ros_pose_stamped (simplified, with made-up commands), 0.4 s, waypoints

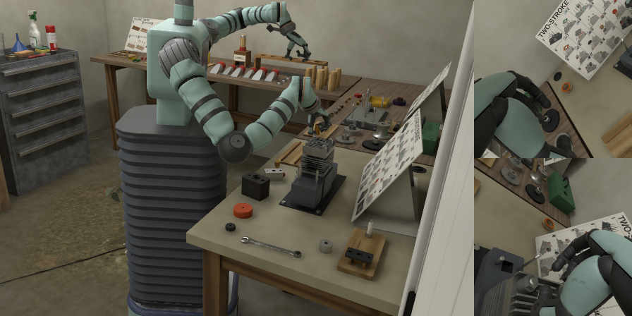R 476 -129 199, 7 5 -100, 79 60 8, 12, tips 14 22 91, 14 57 91, 5 36 62. L 418 220 365, 0 -1 -100, -91 42 0, 25, tips 14 -14 91, 13 -65 92, 5 -37 62. Base. Camera 257 -1465 694, -3 91 -41, 100 5 3
right_pose: {position: {x: 0.4756, y: -0.1290, z: 0.1987}, orientation: {x: 0.444, y: 0.895, z: 0.036, w: 0.020}}
right_gripper: {position: 0.0116}
right_thumb: {thumb_x: 0.0142, thumb_y: 0.0222, thumb_z: 0.0906}
right_index: {index_x: 0.0143, index_y: 0.0566, index_z: 0.0914}
right_middle: {middle_x: 0.0054, middle_y: 0.0362, middle_z: 0.0621}
left_pose: {position: {x: 0.4182, y: 0.2200, z: 0.3647}, orientation: {x: 0.538, y: -0.843, z: 0.002, w: 0.002}}
left_gripper: {position: 0.0250}
left_thumb: {thumb_x: 0.0137, thumb_y: -0.0135, thumb_z: 0.0907}
left_index: {index_x: 0.0134, index_y: -0.0653, index_z: 0.0915}
left_middle: {middle_x: 0.0054, middle_y: -0.0370, middle_z: 0.0620}
base: {forward: 0.0000, left: 0.0000, turn_left: 0.000}

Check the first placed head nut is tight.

right_pose: {position: {x: 0.4995, y: -0.1392, z: 0.2008}, orientation: {x: 0.223, y: 0.974, z: 0.043, w: 0.011}}
right_thumb: {thumb_x: 0.0136, thumb_y: 0.0218, thumb_z: 0.0906}
right_index: {index_x: 0.0143, index_y: 0.0565, index_z: 0.0914}
right_middle: {middle_x: 0.0055, middle_y: 0.0363, middle_z: 0.0623}
left_pose: {position: {x: 0.4184, y: 0.2196, z: 0.3647}, orientation: {x: 0.538, y: -0.843, z: 0.002, w: 0.002}}
left_gripper: {position: 0.0253}
left_thumb: {thumb_x: 0.0138, thumb_y: -0.0135, thumb_z: 0.0911}
left_index: {index_x: 0.0134, index_y: -0.0654, index_z: 0.0915}
left_middle: {middle_x: 0.0054, middle_y: -0.0365, middle_z: 0.0613}
